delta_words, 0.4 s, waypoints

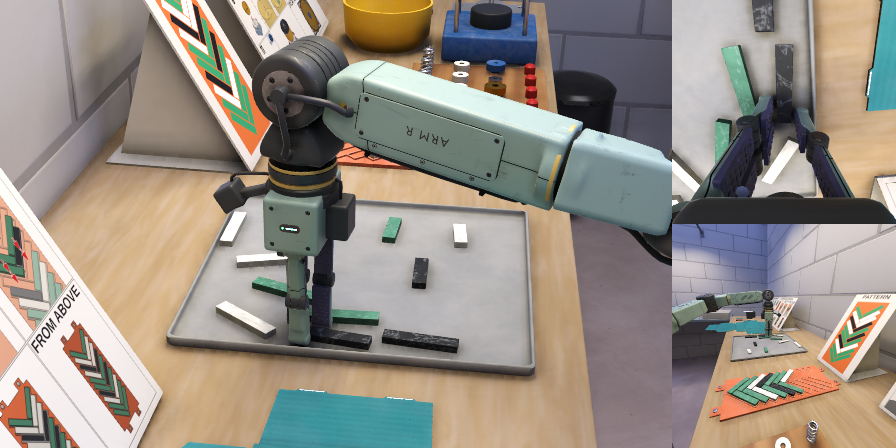R -27 561 878, 0 100 0, -27 0 -96, 21. Base. Camera 586, 0 46 89, 100 -1 0

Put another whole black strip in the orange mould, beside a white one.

R up 16
